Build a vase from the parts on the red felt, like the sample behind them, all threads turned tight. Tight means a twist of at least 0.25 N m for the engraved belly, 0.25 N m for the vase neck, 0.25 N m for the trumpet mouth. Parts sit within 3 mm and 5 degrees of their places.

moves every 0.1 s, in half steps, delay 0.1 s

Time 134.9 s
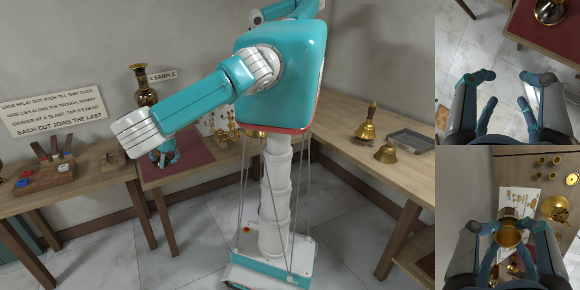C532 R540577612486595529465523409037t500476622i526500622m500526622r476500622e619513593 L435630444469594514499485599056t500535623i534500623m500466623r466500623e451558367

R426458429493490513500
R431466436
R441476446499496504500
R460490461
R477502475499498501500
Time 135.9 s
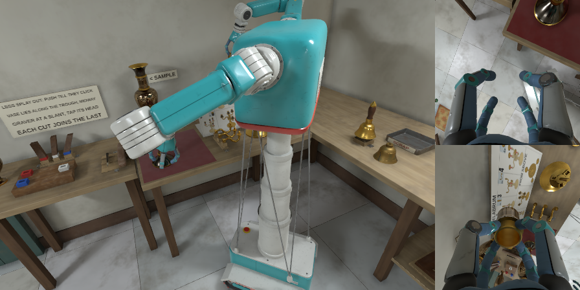C532 R518569591476594524470516406037t500476622i526500622m500526622r476500622e599514604 L435630444469594514499485599056t500535623i534500623m500466623r466500623e451558367

hold
B500500502
B500500510
B499500522
B498500534
R501496499 L503498497 B498501543
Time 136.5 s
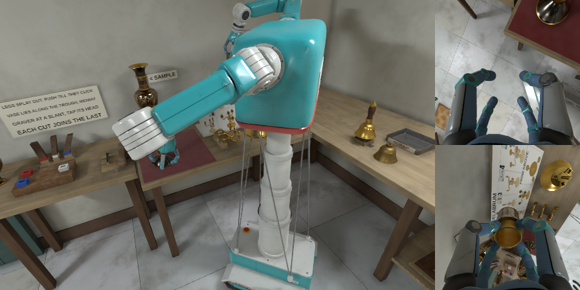C532 R515569591475594523473516405037t500476622i526500622m500526622r476500622e595514606 L435630441469594513497485599056t500535623i534500623m500466623r466500623e454558365

R499496499 B498502551
L499498499 B497503561
L500498497 B497504570
R501496499 B497506575
B497508578
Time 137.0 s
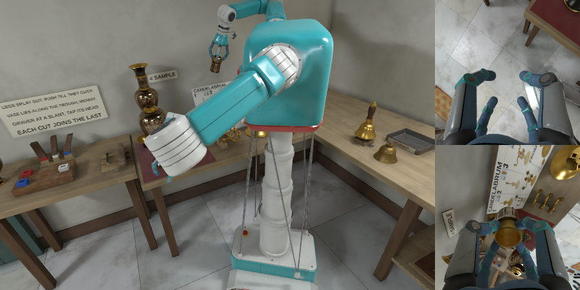C532 R493569582471594518492516402037t500476622i526500622m500526622r476500622e569514612 L445630419467594507478485596056t500535623i534500623m500466623r466500623e478558348

B496509582
B496510584
B496513582
B495515577
B494518572
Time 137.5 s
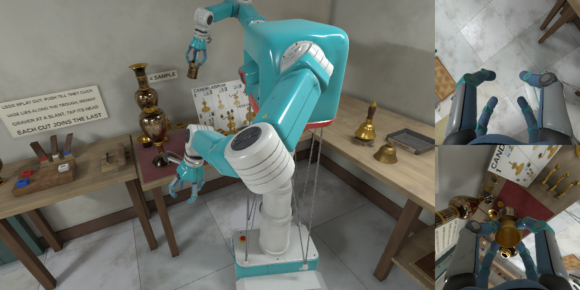C532 R464569562467594509520516403037t500476622i526500622m500526622r476500622e528514612 L464630392466594497451485586056t500535623i534500623m500466623r466500623e516558333

B494520569
B495522561
L499498499 B495524551
B495525541
B495527529
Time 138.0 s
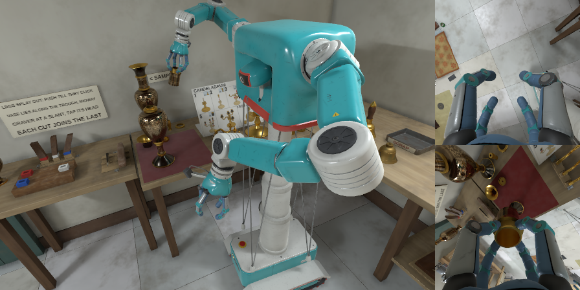C532 R445569539466594501542516411037t500476622i526500622m500526622r476500622e495514604 L484630375468594489433485572056t500535623i534500623m500466623r466500623e549558330

R503496503 B495528520
R506496503 L501496501
B504530507
B519530505
L496502496 B535529487
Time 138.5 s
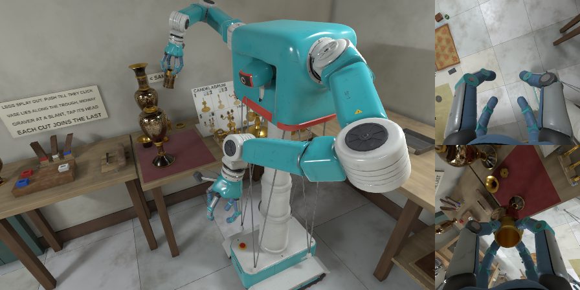C532 R440569531466594498549516414037t500476622i526500622m500526622r476500622e484514599 L492629370468594487427485566056t500535623i534500623m500466623r466500623e560558330

R486502495 B546526476
L490500502 B552525476
Ri457501468m501457466r542501467 B554524476
B548523476
B539523476
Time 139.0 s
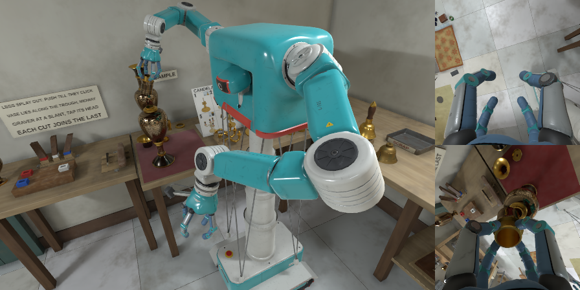C532 R415569518466594498551516415037t500476622i526500622m500526622r476500622e459514587 L471630358469594486426485565056t500535623i534500623m500466623r466500623e540558320

B527522476
hold
hold
hold
hold
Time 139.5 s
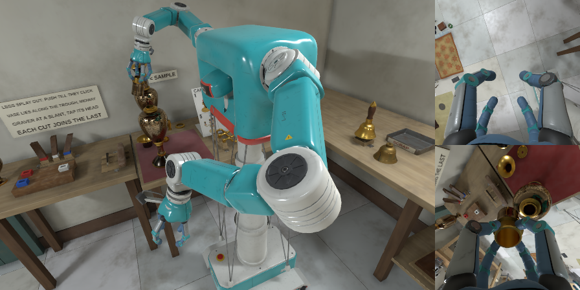C532 R408569518466594499547516413037t500476622i526500622m500526622r476500622e455514585 L456630356468594488429485568056t500535623i534500623m500466623r466500623e524558315

hold
hold
L506496503
hold
hold
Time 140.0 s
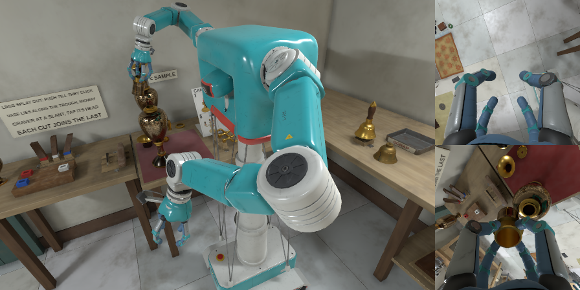C532 R408569518466594499547516413037t500476622i526500622m500526622r476500622e455514585 L457630356468594488428485568056t500535623i534500623m500466623r466500623e524558315

hold
R503498497503492497500 B500500500
R508496497507482493500
R508496497510472484500
R507496496511464477500
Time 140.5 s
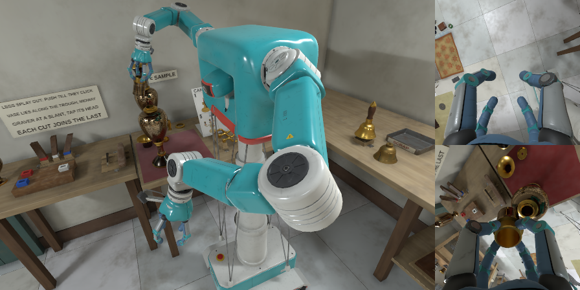C532 R409569518469595499553517417037t500476622i526500622m500526622r476500622e454514585 L457630356468594488428485568056t500535623i534500623m500466623r466500623e524558315

R506498494509458473500
R507498496508456472500
R507498496507458473500
R507498496504464479500
R507498496503474486500
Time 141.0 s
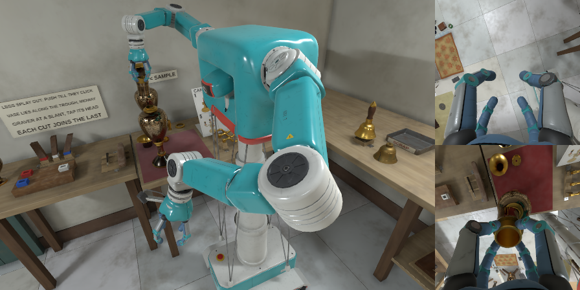C532 R411569516493600500583506444037t500476622i526500622m500526622r476500622e448515581 L457630356468594488428485568056t500535623i534500623m500466623r466500623e524558315

R506496497501482493500
R506496500500490497500
hold
hold
R501496499500500500500
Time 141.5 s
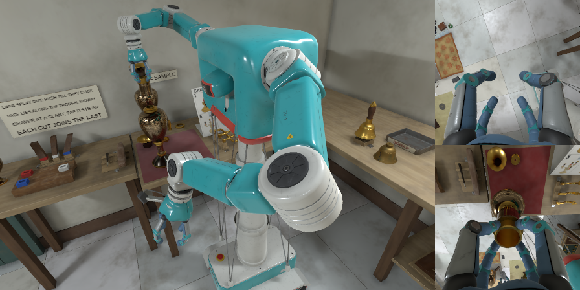C532 R412569516500600500590500457037t500476622i526500622m500526622r476500622e446516580 L457630356468594488428485568056t500535623i534500623m500466623r466500623e524558315

hold
R501496501
R501500501t500532480i457501468m501457466r542501467
R503512497i457501468m501457466r542501467
R503526494i457501469m501457466r542501467
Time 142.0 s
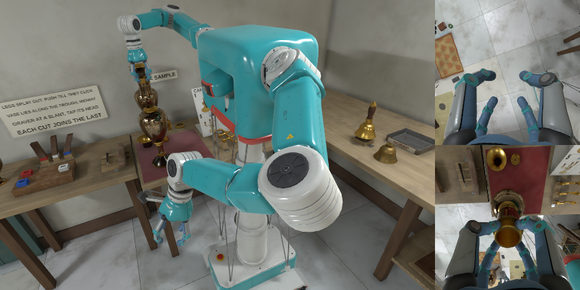C532 R412570516500600500590500457037t500476622i526500622m500526622r476500622e446516580 L457630356468594488428485568056t500535623i534500623m500466623r466500623e524558315

R503534494i457501469m501457466r542501467
R504536496i457501469m501457466r542501467
R504530498i457501469m501457466r542501467
R503520500i457501469m501457466r542501467
R500508500i457501469m501457466r542501467
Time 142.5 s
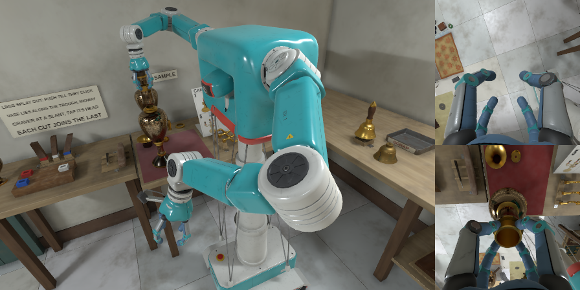C532 R413579515500600500590500457037t500476622i526500622m500526622r476500622e444518580 L457630356468594488428485568056t500535623i534500623m500466623r466500623e524558315

R500502500i457501469m501457466r542501467
Ri457501469m501457466r542501467
Ri457501469m501457466r542501467
Ri457501469m501457466r542501467
Ri457501468m501457465r542501467
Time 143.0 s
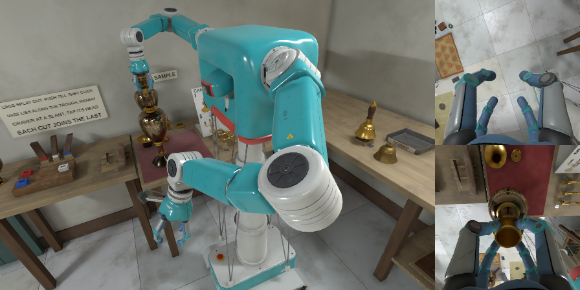C532 R413580514500600500590500457037t500476622i526500622m500526622r476500622e443518580 L457630356468594488428485568056t500535623i534500623m500466623r466500623e524558315

Ri457501468m501457465r542501467
R501502501i457501469m501457466r542501467
R501506501i457501469m501457466r542501467
R501508501i457501469m501457466r542501467
R503508500i457501469m501457466r542501467
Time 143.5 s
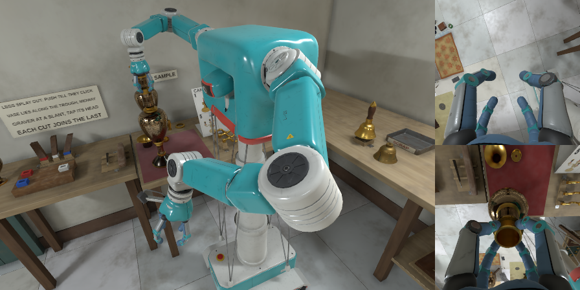C532 R413581515500600500590500457037t500476623i526500622m500526622r476500622e443519580 L457630356468594488428485568056t500535623i534500623m500466623r466500623e524558315

R503508500i457501469m501457466r542501467
R503508500i457501469m501457466r542501467
R501508501i457501469m501457466r542501467
R501506501i457501469m501457466r542501467
R501504501i457501469m501457466r542501467
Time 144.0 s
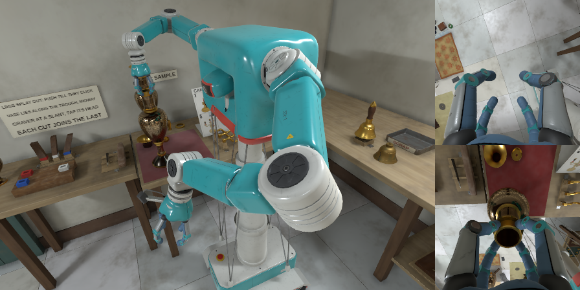C532 R413584514500600500590500457037t500476622i526500622m500526622r476500622e443519580 L457630356468594488428485568056t500535623i534500623m500466623r466500623e524558315

R501496501i457501469m501457466r542501467
Ri457501469m501457466r542501467
Ri457501469m501457466r542501467
Ri457501469m501457466r542501467
Ri457501469m501457466r542501467
Ri457501469m501457466r542501467
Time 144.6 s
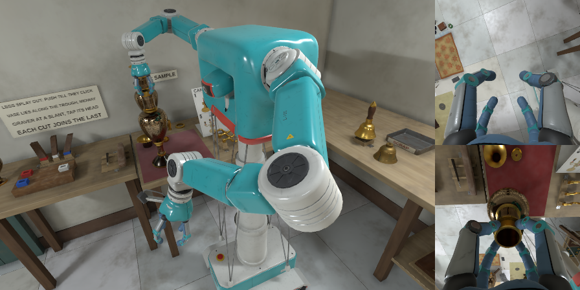C532 R413584514500600500590500457037t500476623i526500622m500526622r476500622e443519580 L457630356468594488428485568056t500535623i534500623m500466623r466500623e524558315

R501498501500514500500i457502469m502457466r542501467
R501500501500540500500i457502469m502457466r542501467
R501502501500570500500i457502469m502457466r542501467
R501502501500592500500i457502469m502457466r542501467
R501502501497604500500i457502469m502457466r542501467
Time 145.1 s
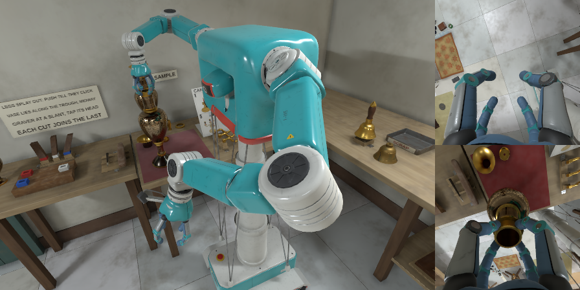C532 R413584515500600500569500427037t500476622i526500622m500526622r476500622e443520579 L457630356468594488428485568056t500535623i534500623m500466623r466500623e524558315

R501502501497612500500i457502469m502457466r542501467
R503502500499612499500i457502469m502457466r542501467
R503502500500610500500i457502468m502457465r542502466
R503502500499610501500i457502468m502457465r542502466
R501502499497610500500i457502469m502457466r542502467e501494499
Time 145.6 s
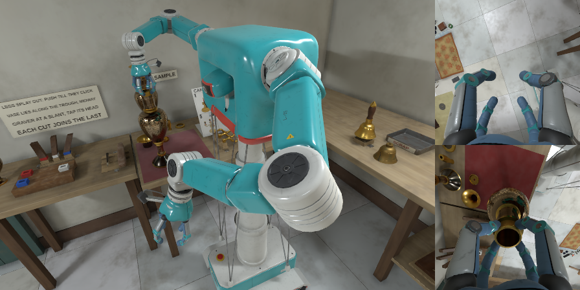C532 R413584515500600501474501403037t500476622i526500622m500526622r476500622e443520580 L457630356468594488428485568056t500535623i534500623m500466623r466500623e524558315

R501502499497612500500i457502469m502457466r542502467
R501500499499612501500i457502469m502457466r542502467
R501502499499610501500i457502468m502457465r542502466
R500502500497610500500i457502468m502457465r542502466
R500502500497612500500i457502468m502457465r542502466
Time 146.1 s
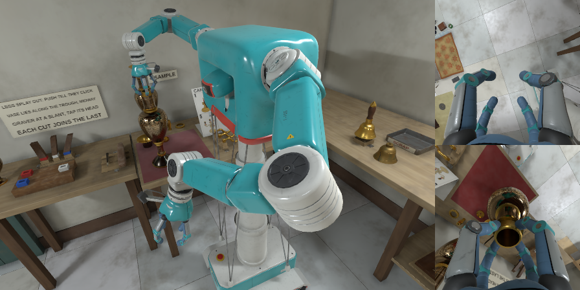C532 R413584515500600500404500472037t500476622i526500622m500526622r476500622e443519579 L457630356468594488428485568056t500535623i534500623m500466623r466500623e524558315

R500502500499612501500i457502469m502457465r542502467
R499502499499612501500i457502468m502457465r542502467
R499502499499612501500i457502468m502457465r542502467e500494500
R499502499499612501500i457502469m502457465r542502467
R497502500500610500500i457502468m502457465r542502467
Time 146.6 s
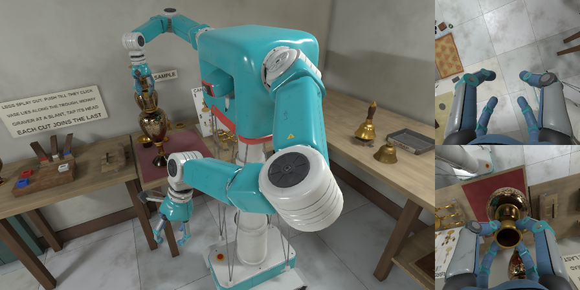C532 R413584514500600500426500568037t500476622i526500622m500526622r476500622e443519579 L457630356468594488428485568056t500535623i534500623m500466623r466500623e524558315

R499502501500612500500i457502468m502457465r542502467
R499502501499612501500i457502468m502457465r542502467
R499498501500588503500i457502468m502457465r542502467
R499494501501542501500i457502468m502457465r542502467
R499492501500512500500i457502468m502457465r542502467
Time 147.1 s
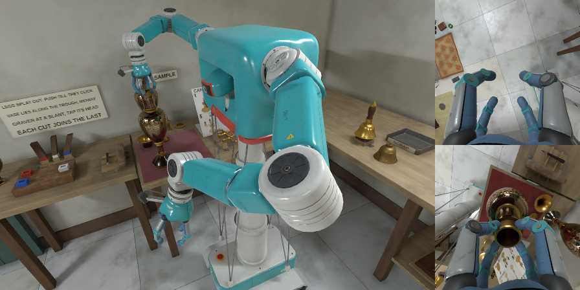C532 R413584514500600500507500600037t500476623i526500622m500526622r476500622e443519579 L457630356468594488428485568056t500535623i534500623m500466623r466500623e524558315

Ri457502468m502457465r542502467
Ri457502468m502457465r542502467
Ri457502468m502457465r542502467
Ri457502468m502457465r542502467
R501496501500500500500i457502468m502457465r542502467
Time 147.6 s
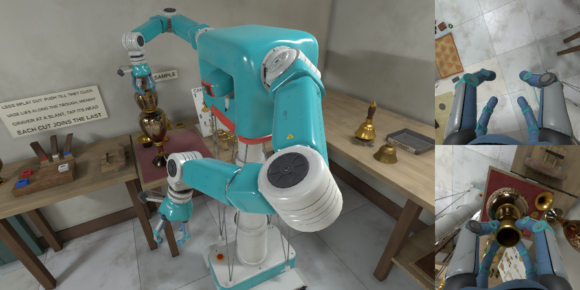C532 R413584514501600500509500600037t500476623i526500622m500526622r476500622e443519579 L457630356468594488428485568056t500535623i534500623m500466623r466500623e524558315

Ri457502468m502457465r542502467
Ri457502468m502457465r542502467
Ri457502468m502457465r542502467
R501496501i457502468m502457465r542502467
Ri457502468m502457465r542502467
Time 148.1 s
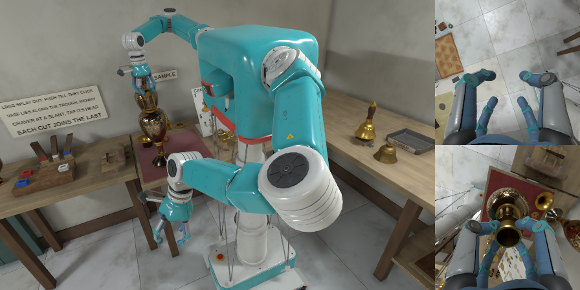C532 R413584514501600499509500600037t500476623i526500622m500526622r476500622e443519579 L457630356468594488428485568056t500535623i534500623m500466623r466500623e524558315

Ri457502468m502457465r542502467
Ri457502468m502457465r542502467
Rt500524488i467501481m502466479r533501480
R501494501501496501500t500507497i489501496m501488496r511501496
R499492501501492501500t500499500i501500500m500501500r499500500
